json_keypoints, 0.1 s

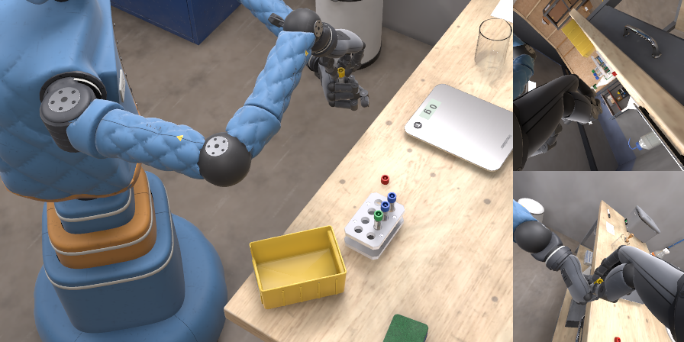R 601 -150 146, 0 0 -100, 88 48 0, 6, tips 17 36 123, 24 56 124, 6 60 124, -14 43 56. L 664 -179 79, 85 -53 0, 53 85 0, 0, tips 23 -63 109, 25 -45 63, 6 -43 51, -14 -43 54. Camera 314 -1375 1409, 5 62 -78, 98 -17 -7
{"right": {"points": [601.7, -150.1, 265.8, 590.1, -156.0, 145.8, 612.7, -143.9, 145.7], "thumb": [16.8, 36.2, 123.0], "index": [24.3, 56.4, 124.2], "middle": [5.6, 60.2, 124.4], "ring": [-13.5, 42.5, 56.1]}, "left": {"points": [562.5, -115.5, 79.4, 669.6, -170.6, 79.3, 658.9, -187.6, 79.4], "thumb": [22.7, -62.6, 108.9], "index": [25.0, -44.8, 63.2], "middle": [5.6, -43.2, 51.3], "ring": [-13.6, -43.2, 53.6]}}

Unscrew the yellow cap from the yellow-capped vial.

{"right": {"points": [601.7, -150.3, 265.0, 592.8, -154.9, 145.0, 610.3, -145.4, 145.0], "thumb": [20.5, 63.3, 111.0], "index": [23.4, 42.5, 118.2], "middle": [5.6, 40.1, 112.4], "ring": [-13.4, 42.4, 56.3]}, "left": {"points": [562.3, -115.1, 80.1, 669.3, -170.4, 79.6, 658.6, -187.3, 79.7], "thumb": [26.7, -79.6, 94.9], "index": [24.4, -41.8, 64.4], "middle": [5.6, -44.9, 50.3], "ring": [-13.7, -44.7, 52.5]}}
